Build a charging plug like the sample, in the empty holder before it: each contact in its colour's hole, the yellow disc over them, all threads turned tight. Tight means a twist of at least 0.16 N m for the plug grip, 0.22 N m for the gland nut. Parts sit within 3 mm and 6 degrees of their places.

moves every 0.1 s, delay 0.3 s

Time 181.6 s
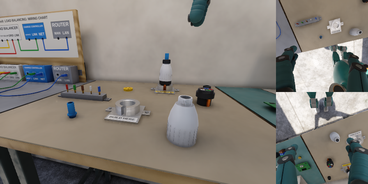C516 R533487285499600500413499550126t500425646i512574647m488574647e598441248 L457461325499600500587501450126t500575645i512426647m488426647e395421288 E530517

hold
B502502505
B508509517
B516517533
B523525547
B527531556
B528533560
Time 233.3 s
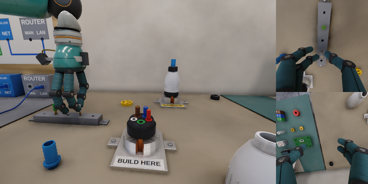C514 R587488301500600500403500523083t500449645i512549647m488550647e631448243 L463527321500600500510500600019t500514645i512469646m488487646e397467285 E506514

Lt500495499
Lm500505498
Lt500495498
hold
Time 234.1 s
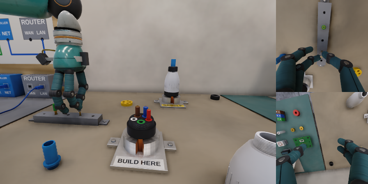C514 R589488302500600500403500524083t500449645i512549647m488550647e632448243 L465527323500600500511500599011t500508644i512469646m488491645e398467287 E506514

L511472492500497500500
L523469485500495500500
L533470478499493500500
L539474474499491500500
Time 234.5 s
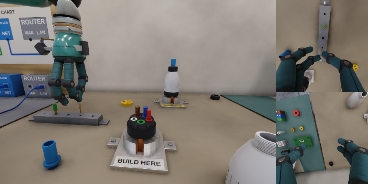C514 R589488302500600500403500524083t500449645i512549647m488550647e632448243 L467518321500600501509499600011t500508644i512469646m488491645e400464288 E506514

L542478472500490500500e530486514
L543483471500490500500e534486514
L543487471500491500500
L540495472500492500500
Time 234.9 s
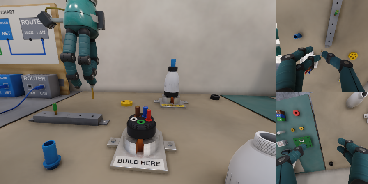C514 R585489307500600500403500523083t500449645i512549647m488550647e629449249 L479507315500600500495500600011t500508644i512469646m488491645e406458297 E506514

L535502476500493500500
L523511485
L510517494499498500500
L503517498
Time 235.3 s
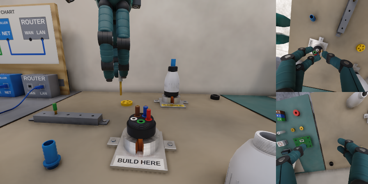C514 R585490305500600500403500523083t500449645i512549647m488550647e628450247 L495506302500600501483499599011t500508644i512469646m488491645e421457300 E506514

L500512500
L500506500
hold
hold
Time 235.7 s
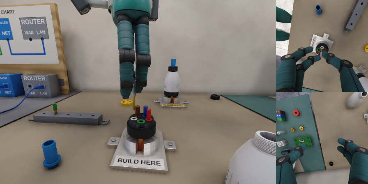C514 R587488301500600500403500523083t500449645i512549647m488550647e631448243 L501510295500600500481500598011t500508644i512469646m488491645e426458297 E506514

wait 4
L500501500
L499504501
L499506501
L500505500
L501504500
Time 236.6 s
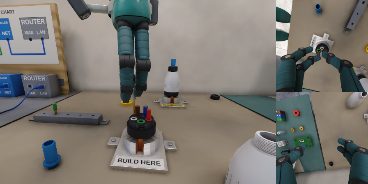C514 R587488301500600500403500523083t500449645i512549647m488550647e631448243 L501511295500600500482500598011t500508644i512469646m488491645e426459297 E506514

L500503500
L500502500
L500502500
L500502500
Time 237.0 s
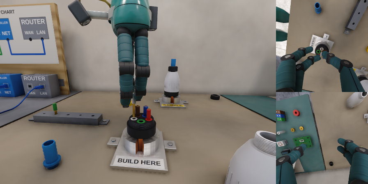C514 R587488301500600500403500523083t500449645i512549647m488550647e631448243 L501513295500600500482500598011t500508644i512469646m488491645e426460297 E506514

L500502500
L500503500
L499504500
L499505500
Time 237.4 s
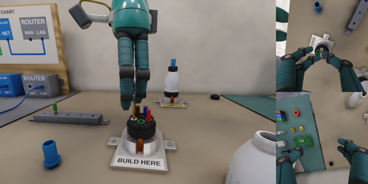C514 R587488301500600500403500523083t500449645i512549647m488550647e631448243 L501514296500600500482500598011t500508644i512469646m488491645e426460297 E506514

L500506501
L500506501
L500506500
L500505500
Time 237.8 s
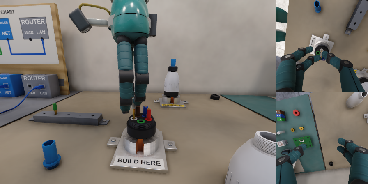C514 R587488301500600500403500523083t500449645i512549647m488550647e631448243 L501515296500600500482500598011t500508644i512469646m488491645e426462297 E506514

L500505500
L500505500
L500506500
L500505500
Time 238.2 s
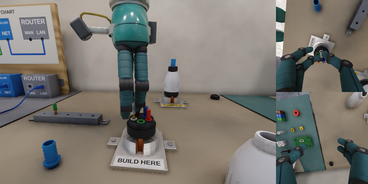C514 R587488301500600500403500523083t500449645i512549647m488550647e631448243 L501518296500600500482500598011t500508644i512469646m488491645e426463297 E506514

L500503500501500500500
hold
hold
Lt500502499m500498499
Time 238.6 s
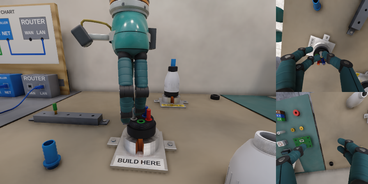C514 R587488301500600500403500523083t500449645i512549647m488550647e631448243 L501520296500600500482500598011t500508644i512469646m488491645e426464297 E506514

hold
Lt500502499
Lt500503500m500498500
Lt500504501m500497501
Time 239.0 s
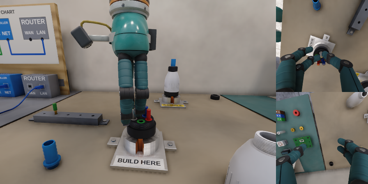C514 R587488301500600500403500523083t500449645i512549647m488550647e631448243 L501520296500600501482499598013t500509644i512469646m488489644e426464297 E506514

hold
Lt500503501m500499501
Lt500502501
Lt500502501
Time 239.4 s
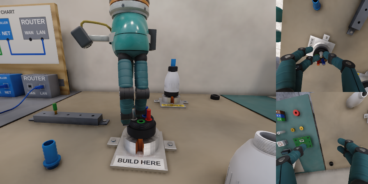C514 R587488301500600500403500523083t500449645i512549647m488550647e631448243 L501520296500600501482499598018t500513644i512469646m488486645e426464297 E506514

Lm500500501
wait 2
L500490500
L498481501
L489476506500502499500m500499500
L476478511499503500500
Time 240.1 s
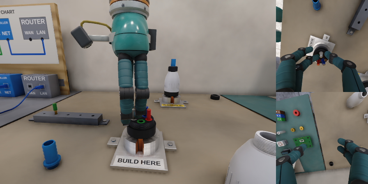C514 R587488301500600500403500523083t500449645i512549647m488550647e631448243 L501519296500600500482500598021t500515645i512469646m488486646e426463297 E506514

L463485517499505500500
L455492522500506500500
L451497524500507500500
L450500524500508500500
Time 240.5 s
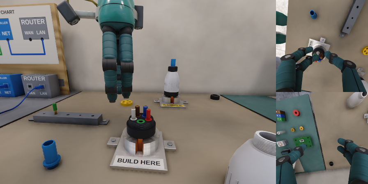C514 R585490305500600500403500523083t500449645i512549647m488550647e628450247 L489512305500600500486500599021t500515645i512469646m488485646e414461299 E506514

L450505524500508500500e463499478
L451508524500508500500
L452512524500507500500
L453515523501507500500
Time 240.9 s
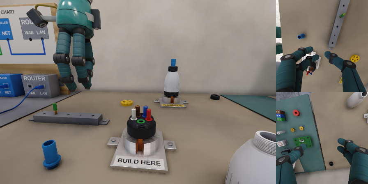C514 R587488301500600500403500523083t500449645i512549647m488550647e631448243 L470510311500600500497500600021t500515645i512469646m488485646e400459285 E506514

L458520520501506500500
L467524516501505500500
L481524509
L493521504
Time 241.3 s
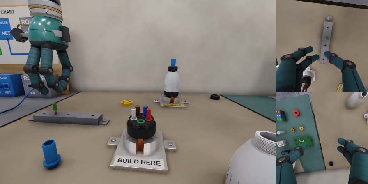C514 R587488301500600500403500523083t500449645i512549647m488550647e631448243 L451516321501600500507500600021t500515645i512469646m488485646e389461277 E506514

L499516501
L500511500
L500506499
hold
